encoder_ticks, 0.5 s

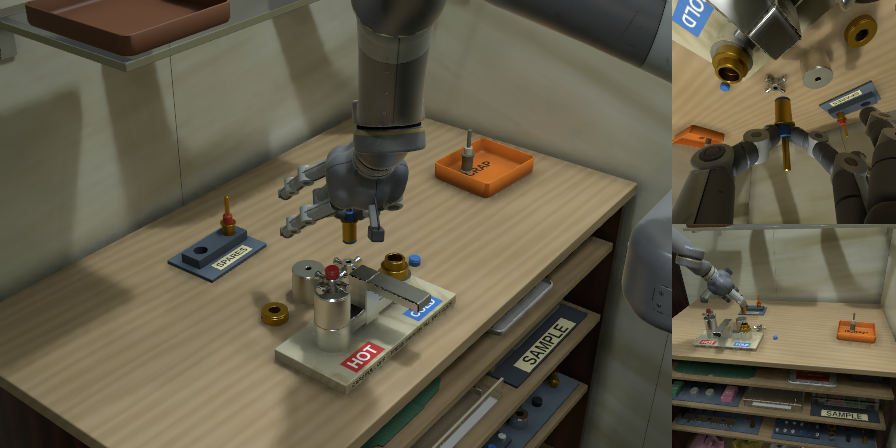R joints -44 61 -45 117 -18 -12 6, 646 -67 160, 49 -39 -78, 69 72 8, 8, tips 0 -16 175, 30 95 176, 0 16 177, -30 95 176. Torso joints 908. Camera -88 923 860, 53 -68 -51, -79 -61 0
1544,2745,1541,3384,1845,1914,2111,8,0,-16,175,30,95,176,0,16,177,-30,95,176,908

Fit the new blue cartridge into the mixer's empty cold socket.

1463,2781,1505,3482,1940,1891,2158,0,0,15,156,30,95,176,0,-33,144,-30,95,176,908
